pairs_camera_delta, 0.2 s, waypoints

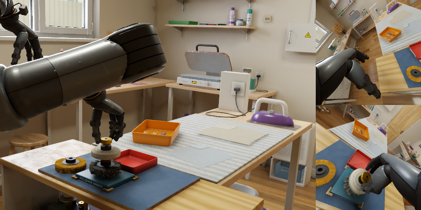R -155 96 1059, -5 98 18, 65 -11 75, 44, tips 17 16 123, 26 77 125, 6 77 125, -13 40 67. L -423 -144 1138, -5 98 19, -30 17 -94, 96, tips 17 13 122, 29 -106 123, 6 -107 125, -18 -107 121. Camera 1291, 4 -98 -19

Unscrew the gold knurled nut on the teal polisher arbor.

R: position x=+0 y=-1 z=+0 rotation rx=-1.4 ry=+26.6 rz=+4.5 grip=+1 thumb thumb_x=+0 thumb_y=+0 thumb_z=+0 index index_x=+0 index_y=+0 index_z=+0 middle middle_x=+0 middle_y=+0 middle_z=+0 ring ring_x=+0 ring_y=+0 ring_z=+0 | L: position x=+0 y=+0 z=+0 rotation rx=+0.0 ry=+0.0 rz=-0.1
